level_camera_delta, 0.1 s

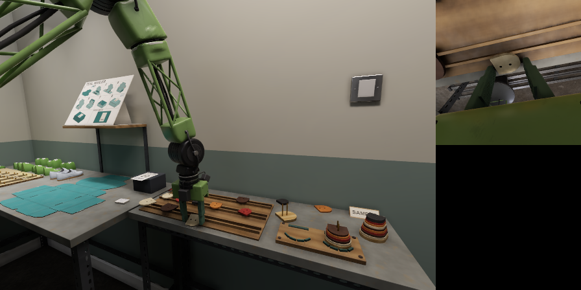R -90 344 616, 5 100 4, 92 -3 -39, 55. Base. Camera 357, 0 14 99, 100 2 0

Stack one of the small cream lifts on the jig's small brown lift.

R500500500500500500483 B500500500
